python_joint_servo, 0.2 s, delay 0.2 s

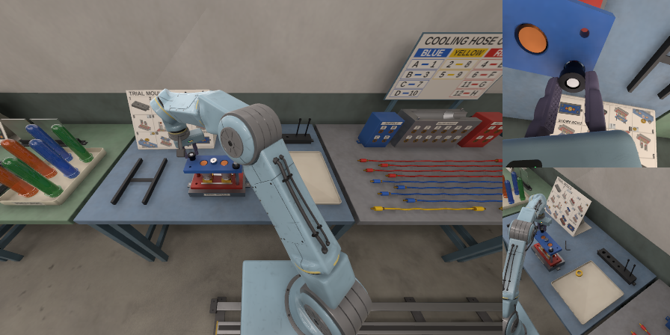R joints -38 41 13 66 -35 88 -5, 497 431 179, 0 0 -100, -49 87 0, 29. Torso joints 430. Base. Head 0 47. Camera 20 185 618, 68 0 -73, 0 -100 0
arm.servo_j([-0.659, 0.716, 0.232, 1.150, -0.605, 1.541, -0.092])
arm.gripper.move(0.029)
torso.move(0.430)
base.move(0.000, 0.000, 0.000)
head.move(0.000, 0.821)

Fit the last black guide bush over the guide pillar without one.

arm.servo_j([-0.658, 0.719, 0.233, 1.175, -0.594, 1.505, -0.074])
arm.gripper.move(0.000)
base.move(0.000, 0.000, 0.001)
head.move(-0.002, 0.821)
